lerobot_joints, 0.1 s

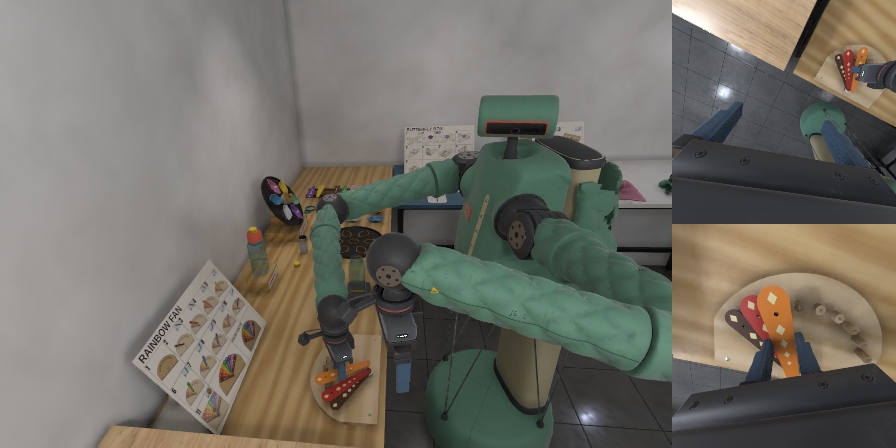R joints 84 -6 -93 84 -96 86 -105, 651 352 66, 0 0 -100, 26 -97 0, 30. L joints 9 100 10 112 106 -103 24, 556 616 382, 0 0 -100, 0 -100 0, 110. Torso joints 601. Base. Camera 668 1115 934, -5 -88 -47, -99 9 -7
{"right_j1.pos": 84.4, "right_j2.pos": -5.5, "right_j3.pos": -93.5, "right_j4.pos": 83.7, "right_j5.pos": -95.6, "right_j6.pos": 85.9, "right_j7.pos": -105.3, "right_grip.pos": 27, "left_j1.pos": 8.9, "left_j2.pos": 99.6, "left_j3.pos": 10.0, "left_j4.pos": 112.4, "left_j5.pos": 105.9, "left_j6.pos": -103.3, "left_j7.pos": 24.3, "left_grip.pos": 100, "t1.pos": 600.5, "forward.pos": 0.0, "left.pos": 0.0, "turn_left.pos": 0.0}

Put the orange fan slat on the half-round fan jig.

{"right_j1.pos": 84.2, "right_j2.pos": -5.6, "right_j3.pos": -93.7, "right_j4.pos": 83.7, "right_j5.pos": -95.7, "right_j6.pos": 85.8, "right_j7.pos": -105.1, "right_grip.pos": 24, "left_j1.pos": 8.8, "left_j2.pos": 99.7, "left_j3.pos": 10.0, "left_j4.pos": 112.4, "left_j5.pos": 106.0, "left_j6.pos": -103.3, "left_j7.pos": 24.3, "left_grip.pos": 100, "t1.pos": 600.6, "forward.pos": 0.0, "left.pos": 0.1, "turn_left.pos": 0.0}
